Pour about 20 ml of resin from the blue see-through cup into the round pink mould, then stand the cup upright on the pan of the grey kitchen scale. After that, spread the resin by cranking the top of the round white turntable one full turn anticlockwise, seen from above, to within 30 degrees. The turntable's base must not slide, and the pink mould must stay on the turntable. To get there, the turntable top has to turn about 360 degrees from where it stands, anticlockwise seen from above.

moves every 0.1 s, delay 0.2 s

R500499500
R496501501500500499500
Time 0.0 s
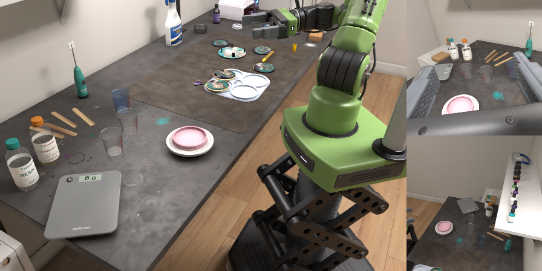C537 R534591503402507481481496598094e618541498

R490504502500501498500
R479509505500503496500
R467514508499504493500
R458518510499505490500
R453520512500506489500
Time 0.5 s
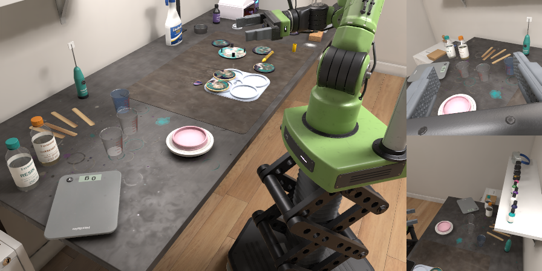C537 R525595505402513484484498599094e611541501

R451522512500507489500
R452522511499507489500
R452521510499507489500
R452521510500507489500
R452521509500507488500e457500495
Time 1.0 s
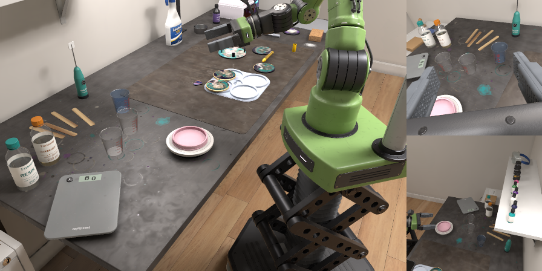C537 R499607512405532494494502600094e588540506

R452521508500507488500
R452521508500508489500
R452521507500508489500
R452521507499507488500
R453521506499507488500
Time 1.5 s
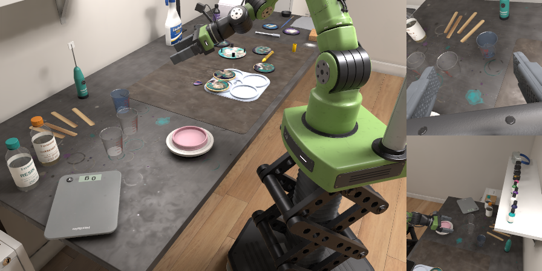C537 R472620517414551504507503600094e565543503

R454522505500507489500
R454523504500507489500
R457527505500507489500
R461532505500507490500
R467535504500506492500
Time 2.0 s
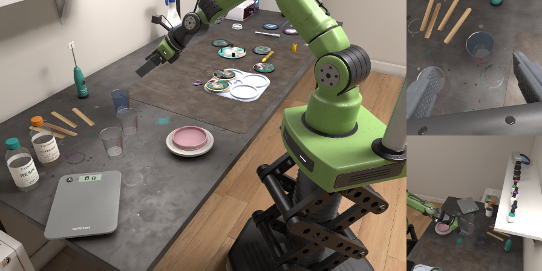C537 R447633520427568512519502598094e541555499

R473537504500504494500
R481530504500503496500
R488520502500502497500
R495510501
hold
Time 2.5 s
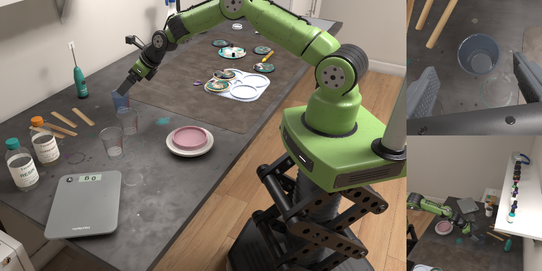C537 R433650522436575516525500597094e525575495

hold
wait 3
R501497499
hold
hold
R501499500
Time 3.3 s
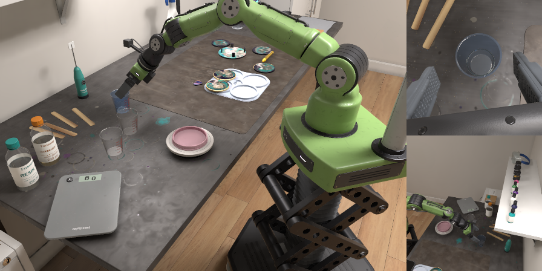C537 R433651522437575517525500597094e525576495

R499502501500500501500
R496507502501501502500
R491515503501501503500
R486521504501500505500
R484524506501500506500
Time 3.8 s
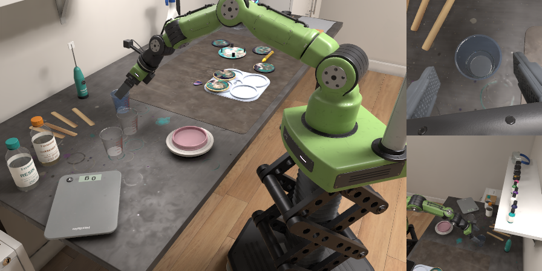C537 R432653522436575517526500597094e524578495

R485524506502500506500
R489520504
R492515502
R495510501
R497507501500501501500
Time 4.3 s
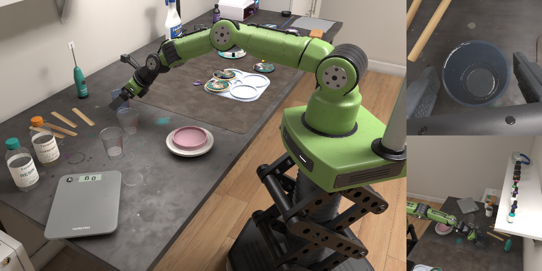C537 R423666525430569519526500597094e519598493

R498503501
hold
R501498499
R502498499500500500469
hold
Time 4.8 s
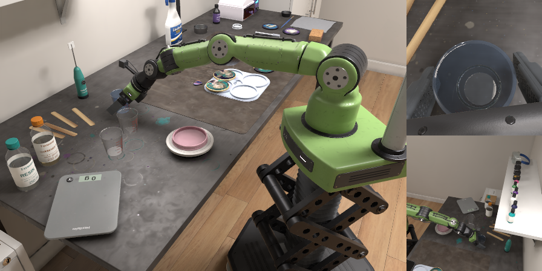C537 R422670526430568519527500596094e518603492

R501498500
hold
hold
hold
hold
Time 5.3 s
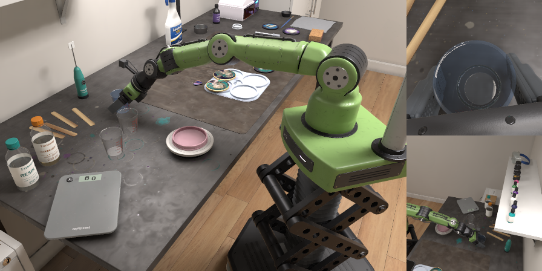C537 R422670526430569519527500596069e519603492

hold
R502492499500500500493
R503484498500500500504
R504471498
R506462496
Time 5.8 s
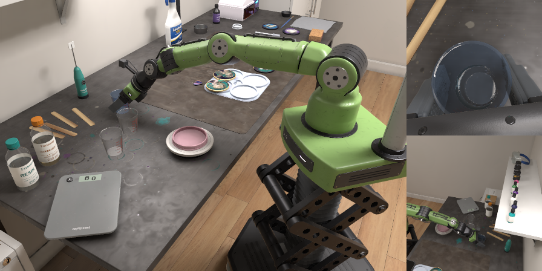C537 R422668526430568519527500596067e519599493

R511458493500498500500
R517459488500497500500
R527469480500495500500
R537481473500493500500
R542491469500491500500
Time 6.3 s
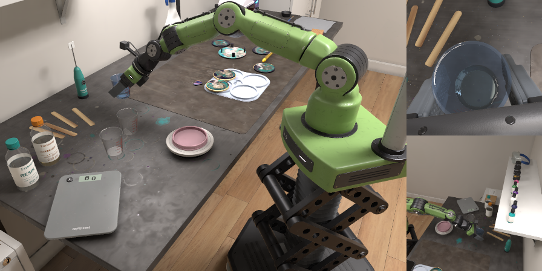C537 R428649521429568518524500597067e526575496

R544497467499490499500e522467502
R545500466499490499500e521472501
R545500467500491500500
R544499467500490500500
R544499466499490499500
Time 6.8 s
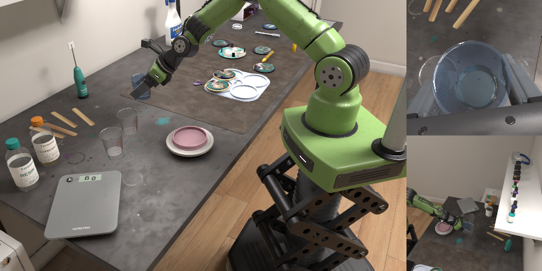C537 R448646506427568507510500600067e536559497

R545500467499490499500
R545501468500490498500
R546503468501491494500
R546507469501491489500
R543509473502492486500
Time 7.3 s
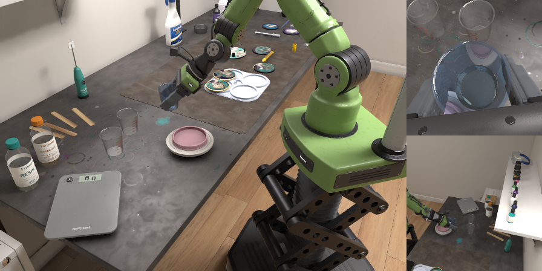C537 R474646487429570494491500600067e548547497

R540510477503493483500
R534510481503494482500
R528509486503495482500
R518507494504497482500
R510506499504499482500
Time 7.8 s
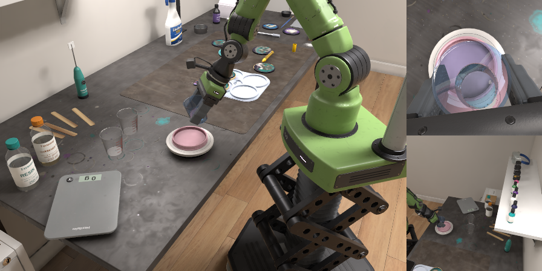C537 R495651474452587489478500597067e548540486

R507505501505500481500
R506504502505501482500
R505504501504501483500
R505503501504500485500
R503502501503500489500
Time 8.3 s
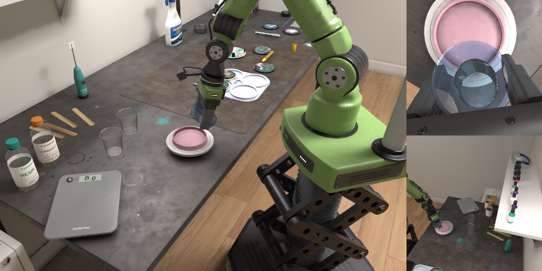C537 R500655473484599496477500597067e541541478

R502501501502500494500
R502499501501500497500
hold
R501499500
hold
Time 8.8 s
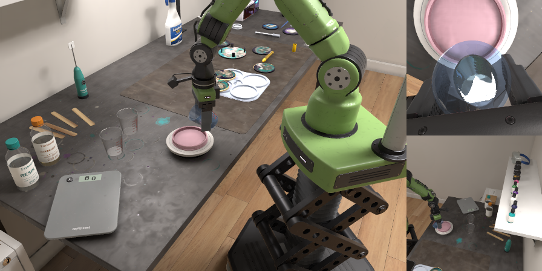C537 R501656474499600500477500597067e537543476

hold
hold
hold
R501500501
hold
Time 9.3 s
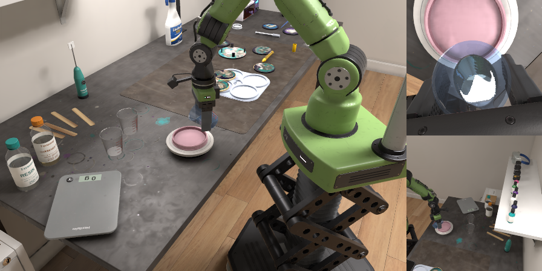C537 R501656474499600500477500597067e537543476

hold
hold
R504499496501500497500
R506500494502500494500
R505501496503500490500
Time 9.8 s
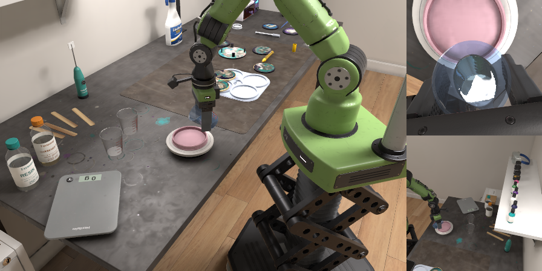C537 R502656473500600500477500597067e537543475

R504501499503500488500
R503501500502500489500
R502500501502500491500
R502499501502500493500
R502499500502500494500
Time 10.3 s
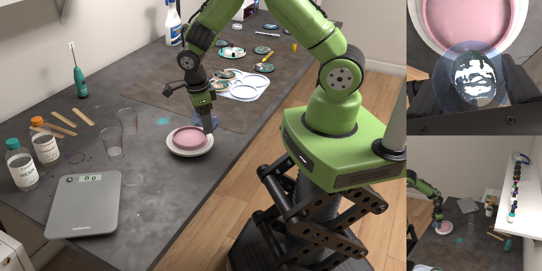C537 R503657472518598504477500597067e531547472

R502499500502500494500
R501499500502500494500
R501499500501500494500
R502499500501500494500
R502499501502500495500
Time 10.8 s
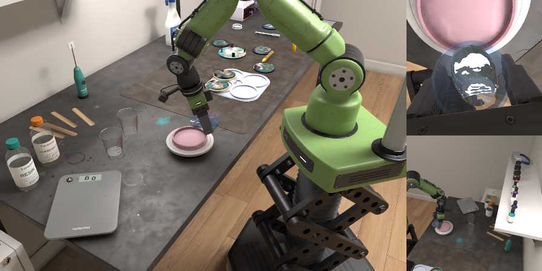C537 R503657472531595507477500597067e526552468

R501499501502500495500
R501499500501500494500
R501499500501500494500
R501500500501500496500
R501499500501500497500
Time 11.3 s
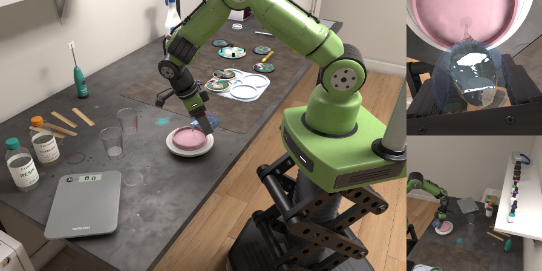C537 R504657472541591509477500597067e522556464

hold
hold
hold
hold
hold
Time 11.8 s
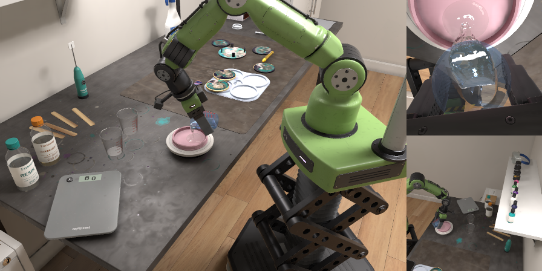C537 R504657472543590510477500597067e521558463

hold
hold
hold
hold
hold
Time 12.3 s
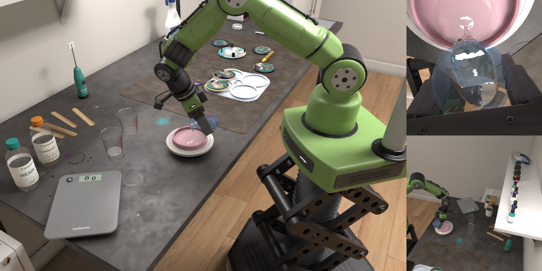C537 R504657472543590510477500597067e521558463

hold
R501499501500500501500
R500499501498500507500
R500499501496500514500
R500498501496500518500
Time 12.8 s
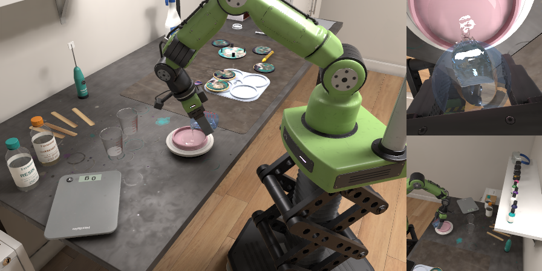C537 R504657472542590510477500597067e521557463

R499497500496500518500
R498497499495500517500e522483519
R497496499495500517500
R497495499495500518500
R497494499496500517500
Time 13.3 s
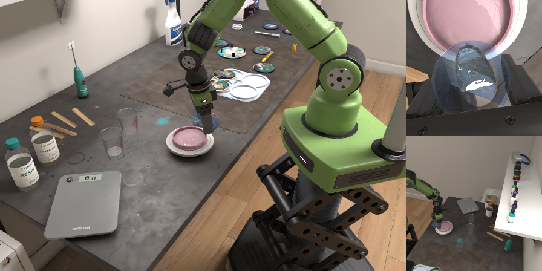C537 R502657472508600502477500597067e534545475

R498494499496500514500
R498495499497500510500
hold
hold
hold
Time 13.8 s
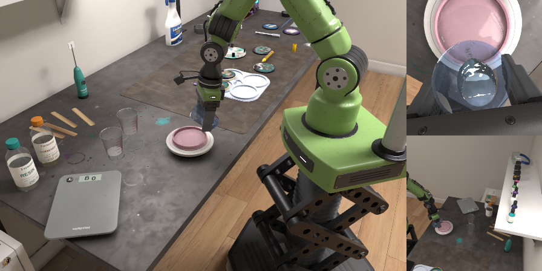C537 R501655472486599497477500597067e541540478

hold
hold
hold
hold
hold
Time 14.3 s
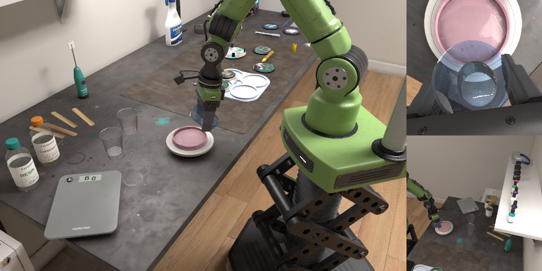C537 R501655472486599497477500597067e541540478

R501499500500500501500
hold
hold
hold
R500498501499500502500
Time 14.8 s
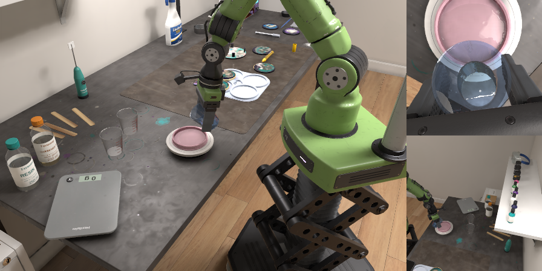C537 R501655472485599497477500597067e542540478

R499497500499500505500
R498496499498500510500
R496495498496500514500
R494494498495500516500
R490493495495499518500
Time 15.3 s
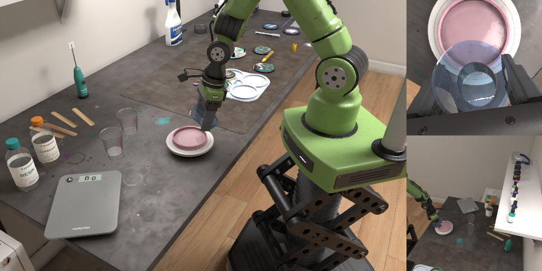C537 R500654471472596493477500597067e545539481

R482492486495499518500
R474492479495499518500
R468492474495498518500
R466492471495498518500e482519509
R463493467496498515500e477520501
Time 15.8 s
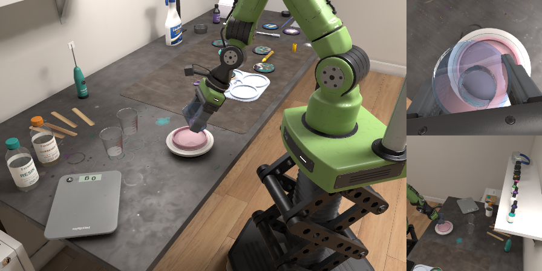C537 R490651464445583485475501597067e545542485

R460494464497497511500
R460497462498497506500
R461498461500497503500
R461498461500497501500
R462498462500498500500
